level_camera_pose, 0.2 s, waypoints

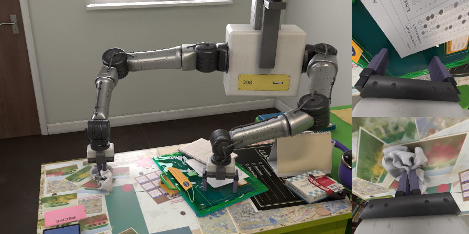R -277 761 1201, 0 100 0, 99 0 14, 4. L 155 760 1098, 1 100 0, 99 -1 -11, 94. Base. Camera 1549, 0 41 91, 100 0 0
R431690550500600500599500514004 L539690524501600500599499489094 B500500500

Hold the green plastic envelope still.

R431690551501600500599499513004 L539691525500600500599500489094 B499500500
